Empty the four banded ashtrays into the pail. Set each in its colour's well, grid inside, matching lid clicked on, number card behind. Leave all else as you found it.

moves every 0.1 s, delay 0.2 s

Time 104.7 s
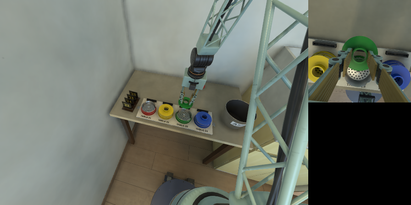C552 R555665376500600503596500474043e554471327

R497514486
R499512497
R500504500
hold
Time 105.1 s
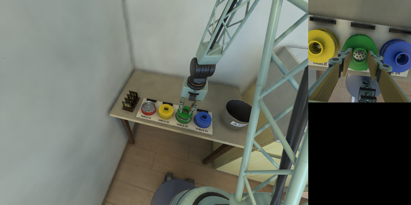C552 R552669363500600500596500474043e553472328

hold
R500504500
R500508500
R500512501
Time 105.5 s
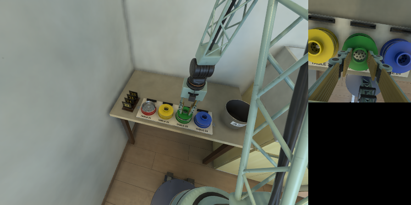C552 R552669364500600500596500474043e553473329

R500512501
R500513500
R500516500
R500517500
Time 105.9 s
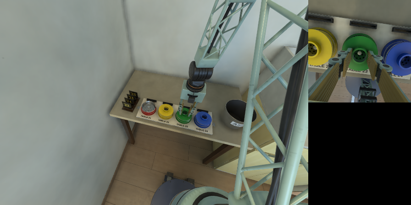C552 R552673364500600500596500474043e553475332

hold
hold
R500507500
R500498500
R500497500
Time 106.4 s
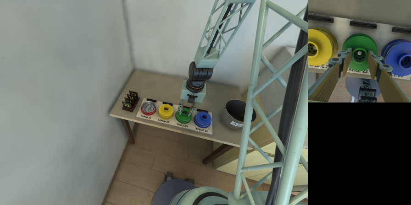C552 R552673364500600500596500474043e553475332

R500497500
hold
hold
hold
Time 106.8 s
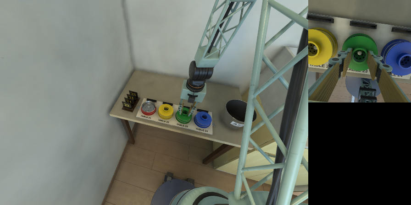C552 R552672364500600500596500474043e553474331

hold
R500501500
R500502500
R500502500
R500501500500499500515
hold
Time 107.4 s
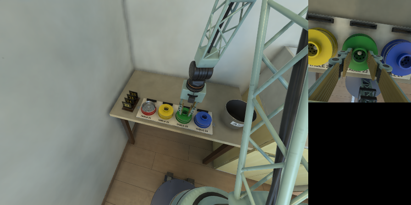C552 R552673364500600500596500474043e553475332

hold
hold
R500501500
hold
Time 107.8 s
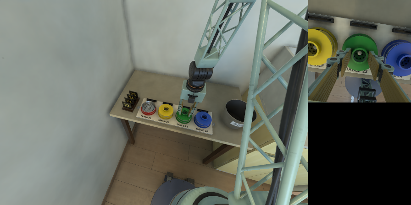C552 R552673364500600500597500475058e553475332

R500499500
R500490500
R501481502
R507480512500501500500
R515487526500501500504
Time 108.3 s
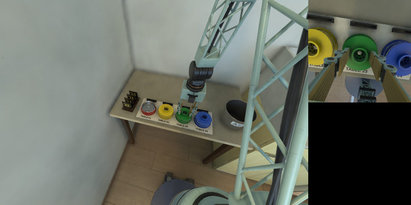C552 R552670364500600500597500475058e553472328

R523497540499502500500
R528503550
R531507554
R531506554501501499500
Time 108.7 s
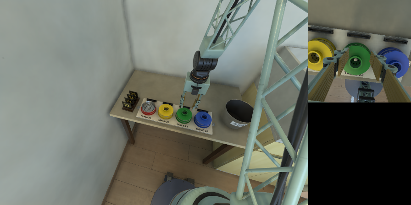C552 R560666377500600499596500472062e559475331

R531506554
R531506554
R532506554
R531506554503499499500
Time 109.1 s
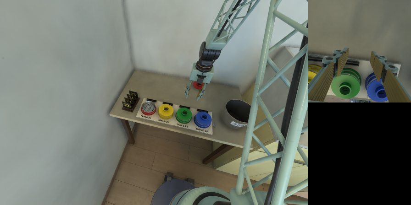C552 R573668401499600497596500471062e568485342

R531507555
R531506554
R531507553503499498500
R529506551
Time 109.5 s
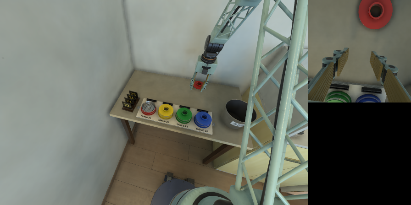C552 R587670425499600498596501472062e576497353

R523505542503499499500
R517504530
R509502516
hold
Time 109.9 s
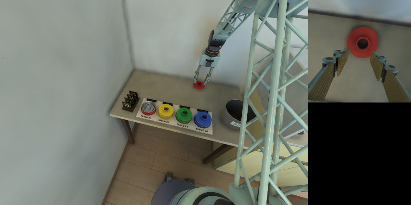C552 R598672444499600498597501474062e581510361

hold
hold
R499512500
R499522500
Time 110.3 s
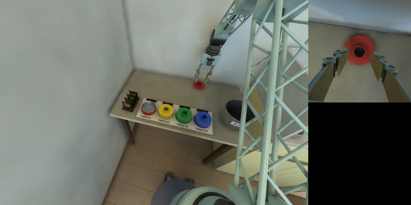C552 R600673447500600500597500474062e582509361

R500526500
R500520500
R500512500
hold
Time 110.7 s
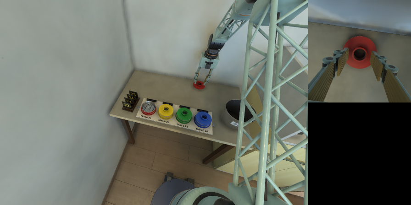C552 R599681447500600500597500474062e582515364

R500500500
R499501500500500500476
hold
R500500500
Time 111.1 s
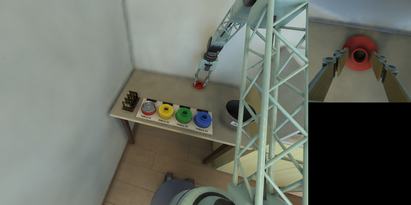C552 R599683447500600500597500474062e582515365

hold
hold
hold
hold
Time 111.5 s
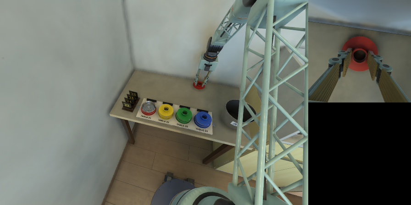C552 R599683447500600500597500474043e582516365

R500500500500500500493
R500500500500500500504
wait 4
R497489498
R491479495
R474475485
R458481475499501500500
R448486468499502499500
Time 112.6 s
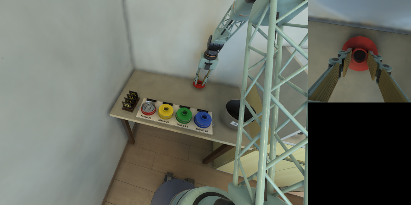C552 R596677445500600501596500474043e578508361

R446491467499502500500
R445495467498502501500
R445495466
R444495466
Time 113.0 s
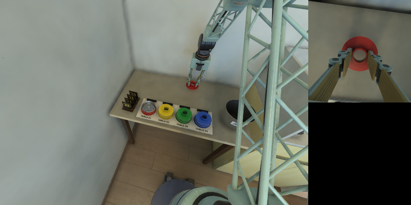C552 R574672431502600502596499471043e563496353

R444494467
R444494467
R445495467
R445495466
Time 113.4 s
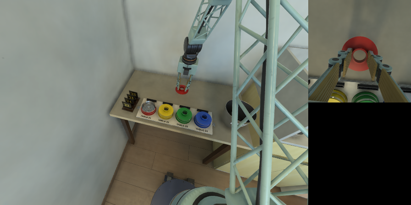C552 R549670417502600502595499470043e548488346

R445494467
R444495466
R444495467498499502500
R444494467498498502500
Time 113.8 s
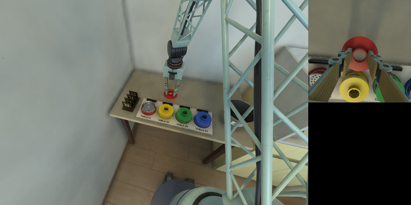C552 R525667402502600502595499470043e532482338

R445495467498498502500
R448498469498498502500
R454502473498498502500
R470510483
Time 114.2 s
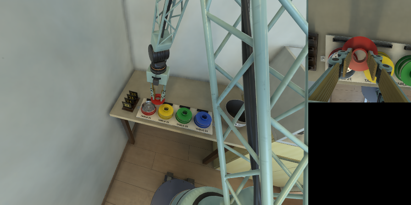C552 R501665387502600501596499472043e517478329

R487515492499499501500
R497512499
hold
hold
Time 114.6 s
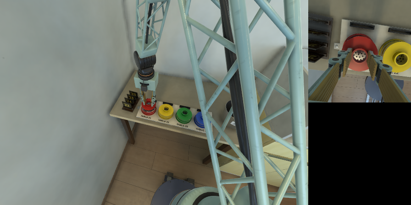C552 R490669380501600500597499475043e511480329

R500500500
R500501500
R500504500
R500508500
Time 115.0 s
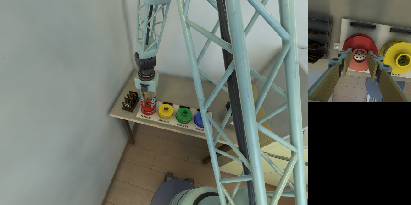C552 R490669381500600500597500474043e511481330

R500511500
R500512500
R500513500500500501500
R500516500
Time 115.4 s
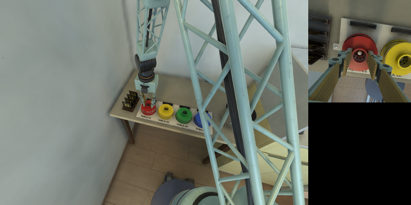C552 R490673381501600500597499474043e510483332

R500517500
hold
hold
R500507500
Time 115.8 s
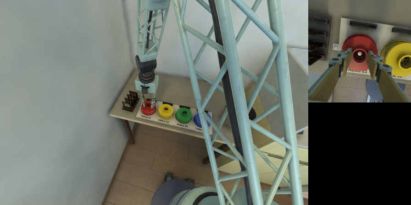C552 R489673381500600500597500474043e510483333

R500499500
R500497500
R500497500
hold
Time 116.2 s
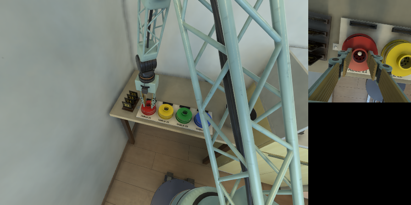C552 R490673381500600500597500474043e510482332

hold
R500500501
R500502501
hold
R500501500500500500515
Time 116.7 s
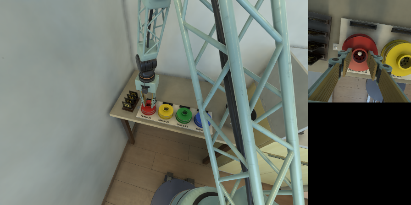C552 R490673381500600500597500474043e510483332

hold
hold
hold
R500499500
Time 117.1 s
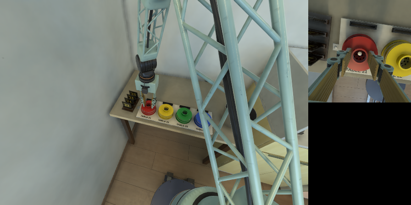C552 R490673381500600500597500474058e510483332

R500491500
R498481501500498500494
R490478506500487500500
R480482512500474500486
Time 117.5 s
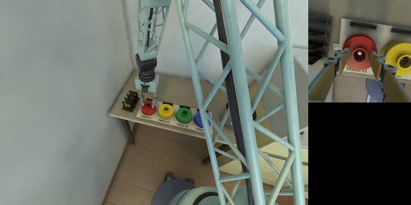C552 R489669381500600500597500476058e511480330

R472489517500464499500
R467494519500458499491
R465497520500457500500
R467497520500458501491
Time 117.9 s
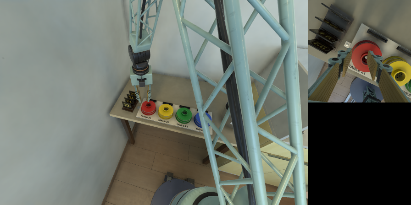C552 R478663388501600500597499526036e506481328

R468497519500458501500
R467497520500458501500
R470497518501462501496
R476498515501469501500
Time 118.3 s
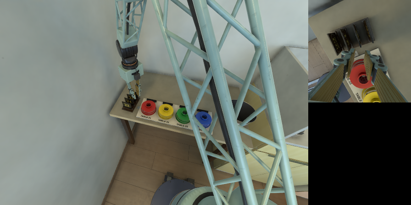C552 R464661396501600499561500579027e499486331

R484498509501480502500
R493500504501492502500
hold
hold
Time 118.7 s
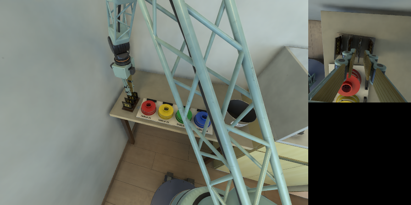C552 R456661401501600499532500595023e495489332

hold
R500510500
R500521500500500500500
R500526500
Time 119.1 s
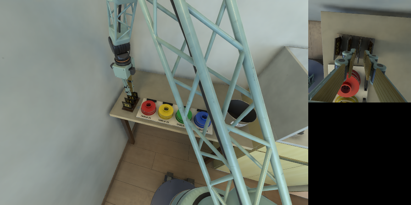C552 R456662401500600500533500595023e495490333

R500521499
R500512500
hold
hold
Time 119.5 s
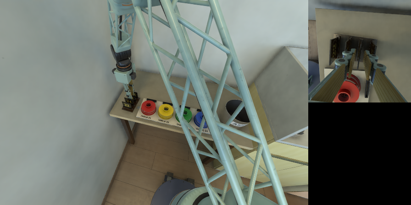C552 R456671401500600500533500595023e493495336

R500500500500500500477
hold
hold
hold
